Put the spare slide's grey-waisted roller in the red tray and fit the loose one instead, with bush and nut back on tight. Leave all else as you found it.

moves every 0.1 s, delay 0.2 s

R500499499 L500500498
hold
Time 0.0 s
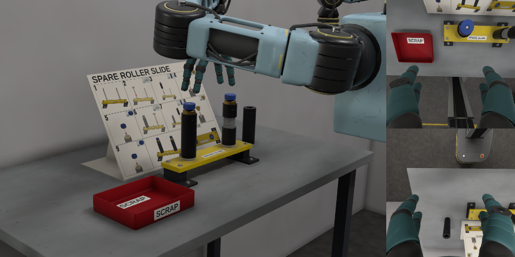C516 R590576633500600500434500425112t519434631i519566631m481566631r481434631e665510623 L508573576500600500566500575112t519566631i519434631m481434631r481566631e492534503

hold
hold
R501500498 L501499499
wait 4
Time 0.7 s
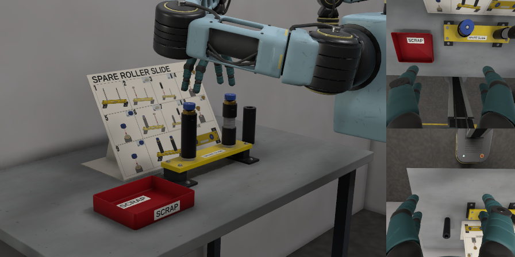C516 R590576633500600500434500425112t519434631i519566631m481566631r481434631e665510623 L508573576500600499566500575112t519566631i519434631m481434631r481566631e492534503

hold
R500496499 L500497498
R500489499e499490500 L500490498e500491500
R500480499e499481500 L500480498e500482501
R501472498e499474500 L500472498e500474501
R501469498e499471500 L500469498e501472501
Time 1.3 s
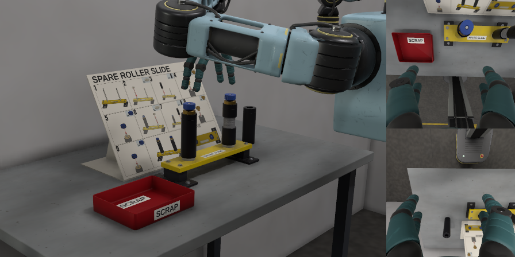C516 R590574633500600500434500425112t519434631i519566631m481566631r481434631e665508623 L508570576500600499566500575112t519566631i519434631m481434631r481566631e492531503

R501470498e499471500 L500471499e500472501
R500476499e498472501 L500477499e500475501
R500486499 L500486499e500482501
Le500492501
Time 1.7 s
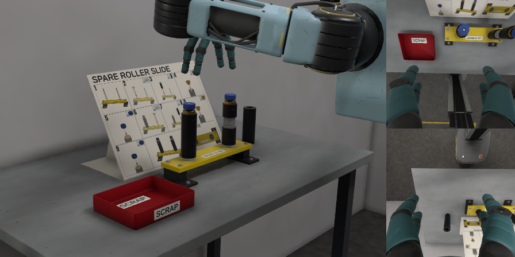C516 R590565633500600500434500425112t519434631i519566631m481566631r481434631e666501623 L508561576500600500566500575112t519566631i519434631m481434631r481566631e492524503

hold
hold
hold
L501499498
hold
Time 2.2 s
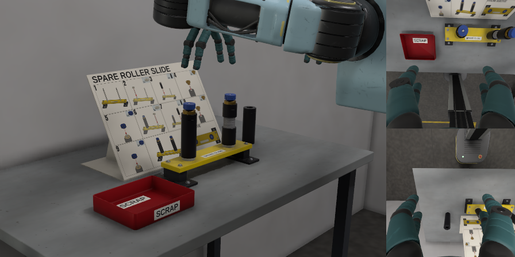C516 R590563633500600500434500425112t519434631i519566631m481566631r481434631e665497623 L508559577500600499566500575112t519566631i519434631m481434631r481566631e492520503

B500498500
B501492500
B502484500
B504475500
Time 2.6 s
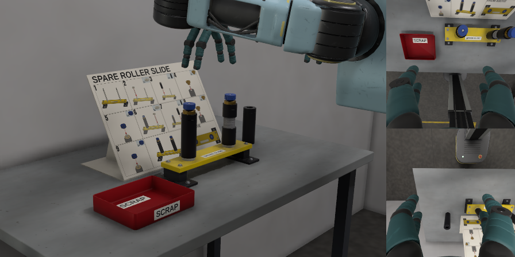C516 R590563633500600500434500425112t519434631i519566631m481566631r481434631e665497623 L508559577500600500566500575112t519566631i519434631m481434631r481566631e492520504

B505467500
B506459500
B507453500
B508447500
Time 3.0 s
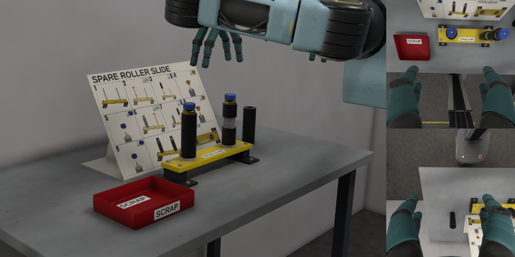C516 R596563643500600500434500425112t519434631i519566631m481566631r481434631e671497631 L514559586500600500566500575112t519566631i519434631m481434631r481566631e497520512

B508443500
B509439500
B509437500
B509436500
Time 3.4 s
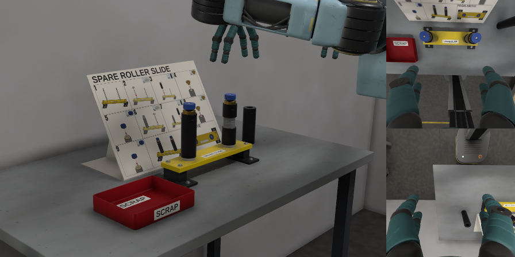C516 R611563665500600500434500425112t519434631i519566631m481566631r481434631e686497655 L529559608500600500566500575112t519566631i519434631m481434631r481566631e513520536

B509437500
B509439500
B509441500
B508445500
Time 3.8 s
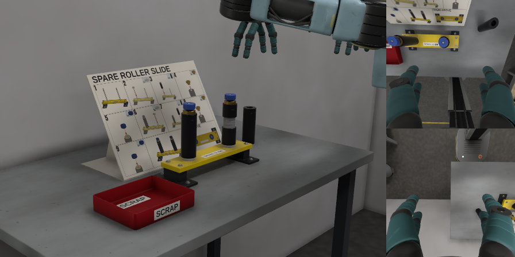C516 R624563685500600500434500425112t519434631i519566631m481566631r481434631e698497672 L542559629500600499566500575112t519566631i519434631m481434631r481566631e524520553

B507451500
B506457499
B505464500
B504472500
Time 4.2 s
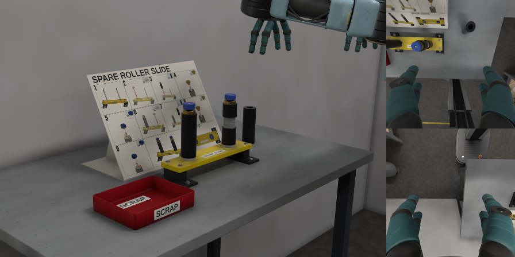C516 R637563705500600500434500425112t519434631i519566631m481566631r481434631e710496692 L555559648500600499566501575112t519566631i519434631m481434631r481566631e537520572

B503480500
B502488500
hold
hold
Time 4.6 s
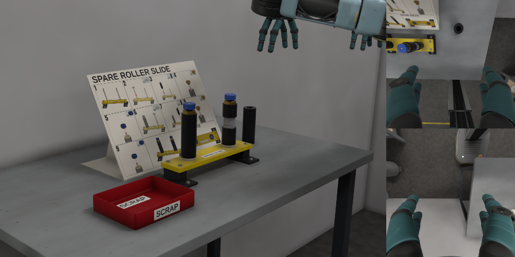C516 R643563714500600500434500425112t519434631i519566631m481566631r481434631e717496702 L561559657500600499566500575112t519566631i519434631m481434631r481566631e544520583

hold
hold
hold
hold
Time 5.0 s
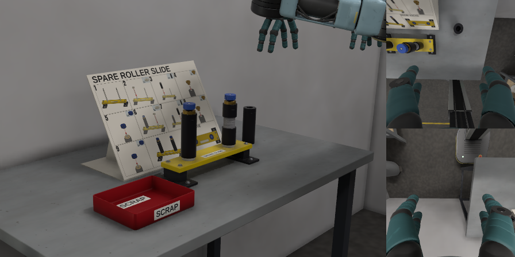C516 R643562713500600500434500425112t519434631i519566631m481566631r481434631e718496704 L560559657500600500566500575112t519566631i519434631m481434631r481566631e545520584

hold
hold
hold
L492503492500518500500t500489500i500511500m500511500r500489500
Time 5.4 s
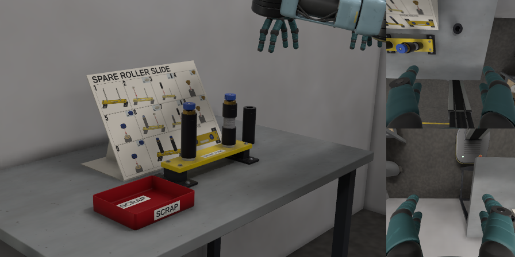C516 R643563714500600500434500425112t519434631i519566631m481566631r481434631e718497704 L561559657500600499566500575112t519566631i519434631m481434631r481566631e545520584

L483508486500536500500t500488500i500512500m500512500r500488500
L471514478500550500500t500489500i500511500m500511500r500489500
L462519472500555500500t500489500i500511500m500511500r500489500
L457523467500556500500t500489499i500511500m500511500r500489500
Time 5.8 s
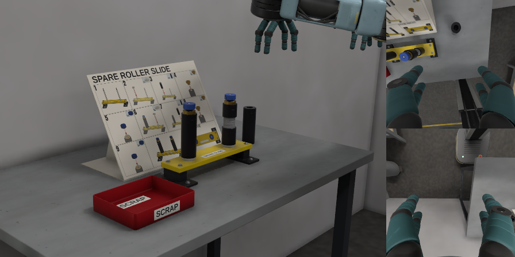C516 R643563714500600500434500425112t519434631i519566631m481566631r481434631e718497704 L558560655500600499582500557096t519556631i519443631m481443631r481557631e544521582

L454526465500556501500t500489494i500511496m500511496r500489496
L454529465500556501500t500488487i500511490m500511490r500489490
L455531466500556501500t500484483i500515484m500515484r500485484
L457532468500556500500t500487486i500515484m500515484r500485484
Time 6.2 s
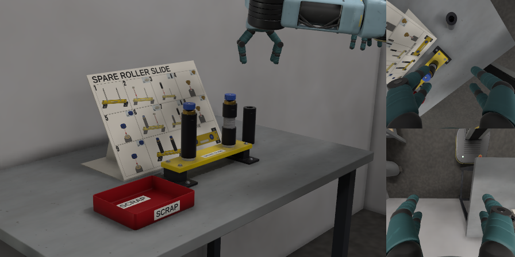C516 R643563714500600500434500425112t519434631i519566631m481566631r481434631e718497704 L543568645500600500600500497070t519542628i519456630m481456630r481544630e541526571

L461532470500556500500t500490490i500512487m500512487r500488487
L468530476500556501500t500493494i500508491m500508491r500492491
L476525482500554501500t500501500i500500499m500500499r500500499
L486516489500539501500t500498499i500504498m500504498r500496498
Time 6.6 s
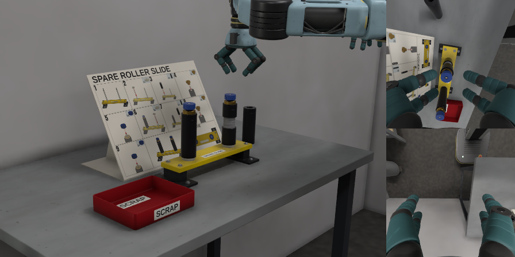C516 R643563714500600500434500425112t519434631i519566631m481566631r481434631e718497704 L529579634501600500578500438037t519526611i519472613m481472613r481528613e541531560

Lt500498499i500502498m500502498r500497498
Li500502498m500502498r500498498
Li500502499m500502499r500498499
L501499499t500497499i500502499m500502499r500496498
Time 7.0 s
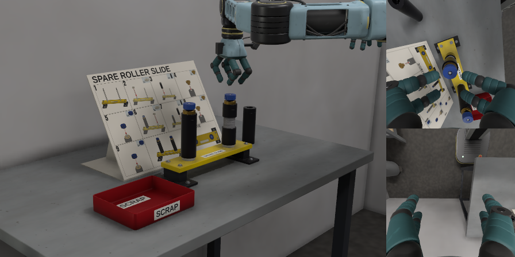C516 R643563714500600500434500425112t519434631i519566631m481566631r481434631e718497704 L524584631500600500547500412031t519523609i519476610m481476610r481524610e541534556

Lt500495498i500506497m500506497r500492496
Lt500500501i500501500m500501500r500499500
Lt500502501
L501499498e500497500
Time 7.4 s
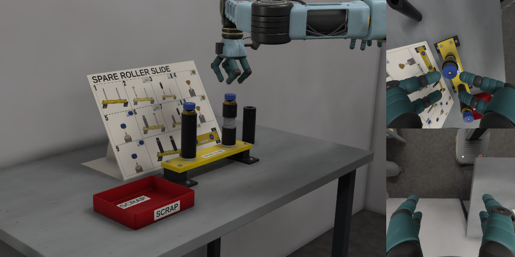C516 R643563714500600500434500425112t519434631i519566631m481566631r481434631e718497704 L524584631500600500546500411024t519519608i519479608m481479608r481519607e541534556

Le500497499
hold
L501499499
hold
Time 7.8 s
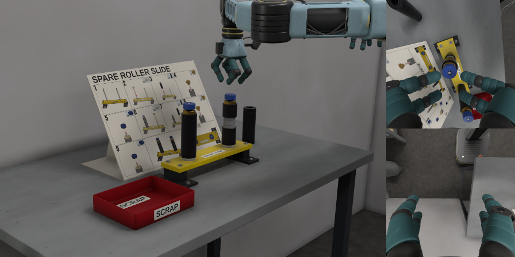C516 R643563714500600500434500425112t519434631i519566631m481566631r481434631e718496704 L524584630500600500546500411028t519522609i519478609m481478609r481522609e541533555

hold
hold
L501507499500502500500t500499500i500501500m500501500r500499500
L501516500500504500500
L501523500500505500500
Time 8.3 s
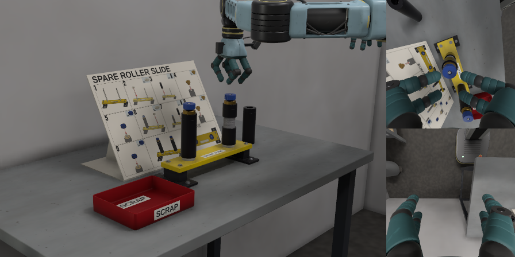C516 R643563714500600500434500425112t519434631i519566631m481566631r481434631e718497704 L524584630500600500546500411028t519522609i519478609m481478609r481522609e541533555

L501526500500506500500
L501525500500506500500
L501521500500505500500t500495500i500505500m500505500r500495500
L501514500
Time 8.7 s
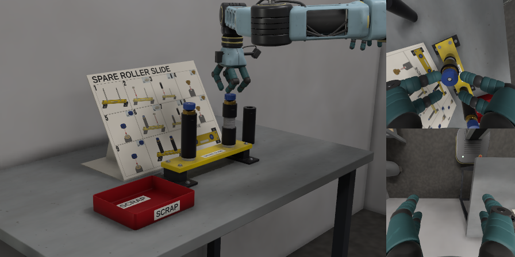C516 R643563714500600500434500425112t519434631i519566631m481566631r481434631e718497704 L525592631500600500541500409026t519521609i519479609m481479609r481521609e541535556

Lt500495500i500505500m500505500r500495500
L501503499t500495500i500505500m500505500r500495500
Lt500495500i500505500m500505500r500495500
Lt500495500i500505500m500505500r500495500
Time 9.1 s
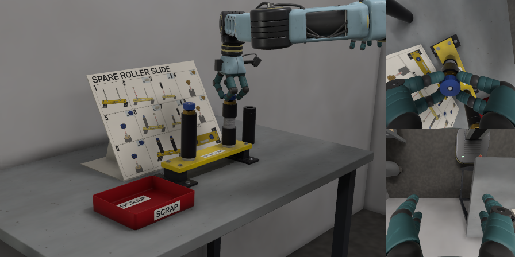C516 R643563714500600500434500425112t519434631i519566631m481566631r481434631e718497704 L525596631500600500538500407016t519516609i519484609m481484609r481516609e542537556

Lt500500499i500501499m500502499r500499499
Lt500499498i500504497m500504497r500497497
Lt500497496i500507494m500507494r500494495
L501499499500488500500i500506495m500506495r500495496
L501499499501464500500t500496498i500505496r500495497
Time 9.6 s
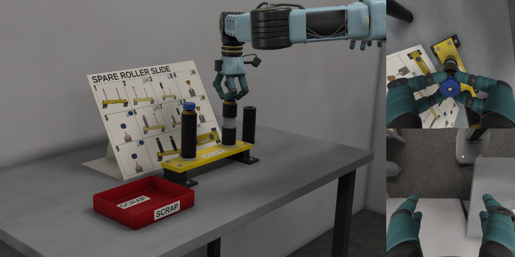C516 R643563714500600500434500425112t519434631i519566631m481566631r481434631e718497704 L525597631500600500538500407009t519513608i519487609m481487609r481512608e542537556

L501498499501442500500i500506497m500506497r500495497
L501498499501429500500t500496499i500506497m500506497r500495497
L501497499500424500500t500496498i500505497m500507496r500496497e500500501
L501498499500422500500i500505496r500495496
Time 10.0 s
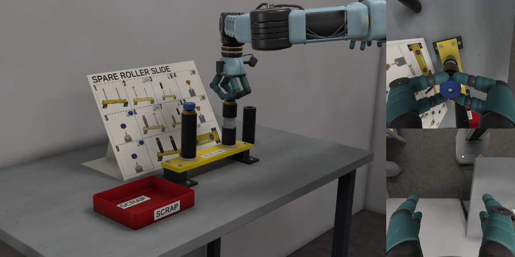C516 R643563714500600500434500425112t519434631i519566631m481566631r481434631e718497704 L525597631500600500564500423004t519511607i519490607m481489607r481509607e542538556

L501498498500422500500t500495497i500507495m500508495r500493495
L501498498500422500500
L501498498500423500500
L501498498500423500500e500499500
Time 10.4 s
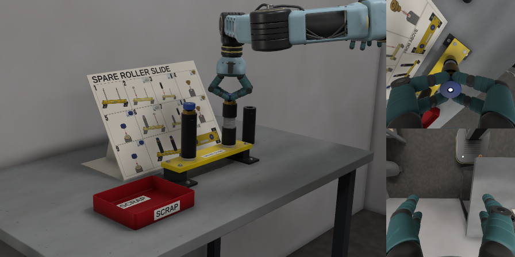C516 R643563714500600500434500425112t519434631i519566631m481566631r481434631e718497704 L525597631500600500600500500002t519510607i519491607m481490607r481509607e542538556

L501498498500423500500t500496498m500506496r500493496
L501498498500422500500
L501498498500422500500
L501498498500422501500i500505496m500506497r500494496
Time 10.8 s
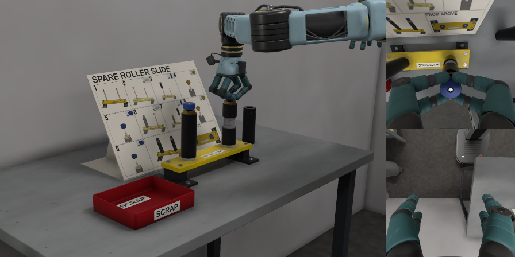C516 R643563714500600500434500425112t519434631i519566631m481566631r481434631e718497704 L525597631501600500554500584002t519510607i519491607m481491607r481509607e542538556

L501498498500423501500m500505497r500495496
L501498498500423500500t500497498i500504497
L501498498500423500500m500504497r500496497e500500501
L501498499500423500500
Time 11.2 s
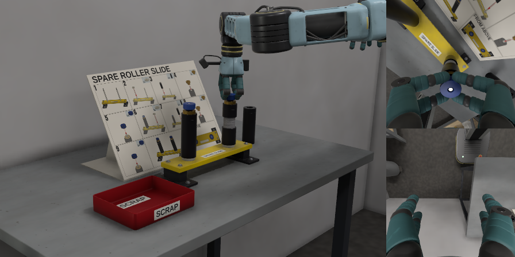C516 R643563714500600500434500425112t519434631i519566631m481566631r481434631e718497704 L525597631500600500479500598002t519510608i519491608m481491608r481509608e542539556

L501498498500423500500i500503497
L501498498501422500500
L501498498501422500500
L501498498500422500500
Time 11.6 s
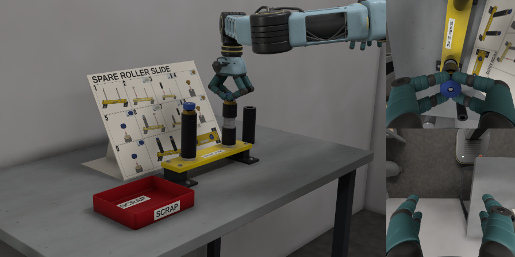C516 R643563714500600500434500425112t519434631i519566631m481566631r481434631e718496704 L525596631500600500411500546003t519510608i519491608m481490608r481509608e542539556

L501498498500423500500e500500501
L501498498500423500500
L501498498501423500500
L501498498501423500500
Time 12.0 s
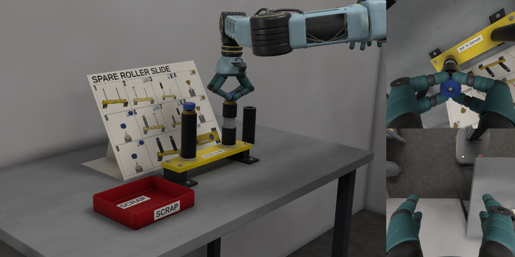C516 R643563714500600500434500425112t519434631i519566631m481566631r481434631e718496704 L525596631500600500408500460003t519510608i519490608m481490608r481509608e542540556

L501498498501435500500t500499499i500502498m500502498r500498498
L501498499500456500500t500501500i500501500m500501500r500501500
Lt500502500i500498500m500498500r500502500
L501499499500491500500t500504500i500496500m500496500r500504500
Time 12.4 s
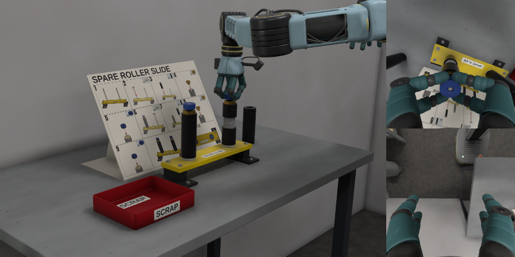C516 R643563714500600500434500425112t519434631i519566631m481566631r481434631e718496704 L525596631500600500470500405003t519510608i519490608m481490608r481509608e542541556

Lt500508500i500492500m500492500r500508500
Lt500509500i500491500m500491500r500510500
Lt500506501i500492501m500492501r500509501
Lt500502501i500496501m500497501r500503501
